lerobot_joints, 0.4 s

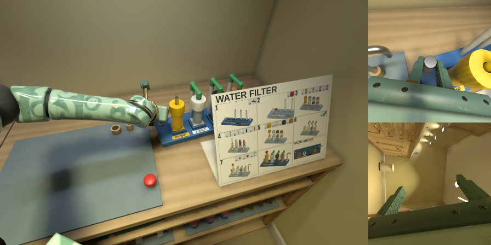R joints 5 22 -120 34 -64 108 -149, -191 -203 744, -79 54 29, 0 -47 88, 110. L joints 80 52 -100 106 42 -72 -71, 580 286 967, 74 13 -66, 16 -99 -1, 26. Torso joints 385. Base. Camera 127 27 1424, 67 23 -71, 33 -94 0
{"right_j1.pos": 5.4, "right_j2.pos": 21.6, "right_j3.pos": -119.8, "right_j4.pos": 34.1, "right_j5.pos": -63.8, "right_j6.pos": 108.1, "right_j7.pos": -149.4, "right_grip.pos": 100, "left_j1.pos": 79.6, "left_j2.pos": 52.2, "left_j3.pos": -100.3, "left_j4.pos": 106.0, "left_j5.pos": 41.6, "left_j6.pos": -71.9, "left_j7.pos": -71.2, "left_grip.pos": 24, "t1.pos": 384.9, "forward.pos": 0.0, "left.pos": 0.0, "turn_left.pos": 0.0}

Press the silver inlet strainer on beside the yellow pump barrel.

{"right_j1.pos": 5.4, "right_j2.pos": 21.6, "right_j3.pos": -119.8, "right_j4.pos": 34.1, "right_j5.pos": -63.8, "right_j6.pos": 108.2, "right_j7.pos": -149.4, "right_grip.pos": 100, "left_j1.pos": 78.1, "left_j2.pos": 51.3, "left_j3.pos": -100.5, "left_j4.pos": 103.7, "left_j5.pos": 40.5, "left_j6.pos": -69.4, "left_j7.pos": -71.3, "left_grip.pos": 15, "t1.pos": 385.0, "forward.pos": 0.0, "left.pos": 0.0, "turn_left.pos": 0.0}
